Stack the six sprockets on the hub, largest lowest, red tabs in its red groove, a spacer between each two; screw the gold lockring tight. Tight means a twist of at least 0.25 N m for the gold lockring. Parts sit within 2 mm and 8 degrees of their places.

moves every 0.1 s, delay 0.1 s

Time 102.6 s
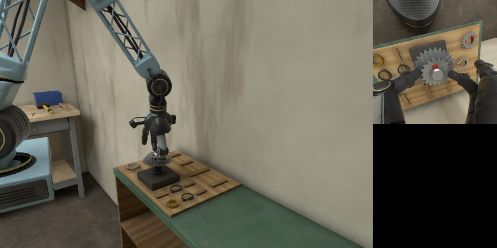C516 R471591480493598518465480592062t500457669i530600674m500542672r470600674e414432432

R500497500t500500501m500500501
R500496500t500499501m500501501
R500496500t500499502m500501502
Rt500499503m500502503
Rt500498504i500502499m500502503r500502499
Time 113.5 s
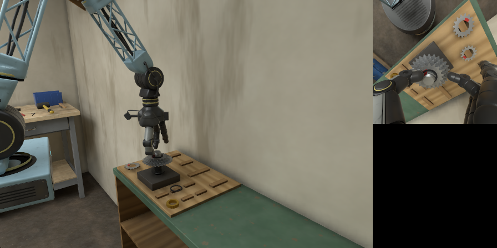C516 R464590487502600498507502600056t500461662i530612667m500541667r470612667e408431442

R459515540494480496500t500495505i500509493r500505496e496504521
R459521538493479496500t500498502i500506495r500505496e509509522
R465527533494481497500t500498501m500499500e515513529
R471534527495484498500t500502499r500505496e514516538
R480533519497489498500t500502498r500505496
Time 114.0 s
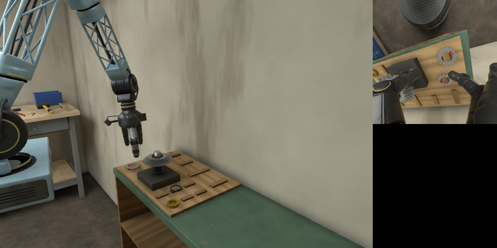C516 R443600506512599488472515595064t500455670i530624657m500542670r470621661e407434455

R489527509499494499500
R496516502500497500500
Rr500502498
hold
hold
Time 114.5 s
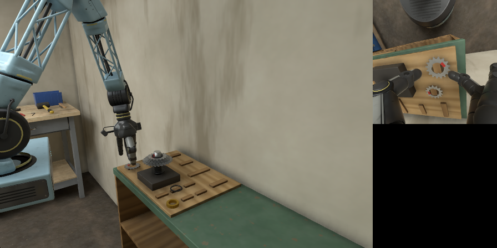C516 R439610509514598487464518592061t500457668i530624657m500542670r470623659e411440468

R501504500502500501500
R501508500503500501500r500503497
R501509499502500501500
R500509499
R500507500
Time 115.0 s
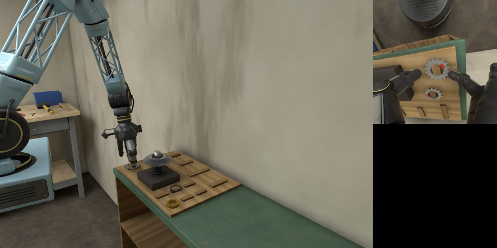C516 R439613509513599490464514592061t500457668i530624657m500542670r470623659e412441468

R500505500
R500503500
R500503500
hold
hold
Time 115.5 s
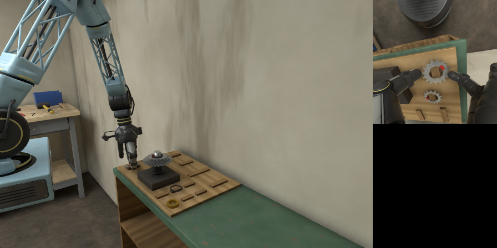C516 R439615510512599490464514592060t500457668i530624657m500541670r470622659e413443470

hold
Rm500501501
Rt500501498m500499498r500502498
R500502499t500504495m500498499
R501504499t500503499i500498502m500495499r500501499
Rt500503500i500493506m500494499r500497502
Rm500494499r500494505
